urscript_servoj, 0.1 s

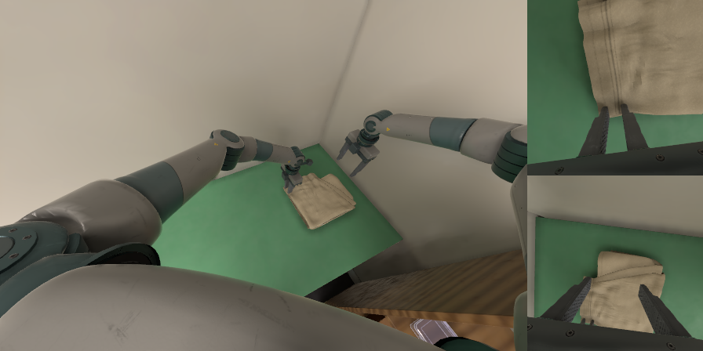R joints 86 29 -115 72 -86 59 95, 724 -225 217, 7 5 -100, -79 -61 -8, 90. L joints 65 2 -111 49 -96 57 3, 650 14 32, -1 -1 -100, -77 -63 1, 23. Torso joints 935. Base. Head 14 54. Camera 127 16 870, 56 14 -82, 25 -97 0
servoj([1.4928, 0.4979, -2.0019, 1.2523, -1.5009, 1.0213, 1.6661]) # right
rq_move(76) # right
servoj([1.1320, 0.0360, -1.9417, 0.8540, -1.6750, 0.9976, 0.0441]) # left
rq_move(208) # left
set_torso([0.935])
set_base([0.000, 0.000, 0.0000])
set_head([0.2502, 0.9510])

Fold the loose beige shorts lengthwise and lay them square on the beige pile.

servoj([1.4924, 0.4969, -2.0014, 1.2497, -1.4997, 1.0221, 1.6643]) # right
servoj([1.1387, 0.0404, -1.9451, 0.8708, -1.6787, 1.0029, 0.0571]) # left
set_base([0.000, 0.000, -0.0004])
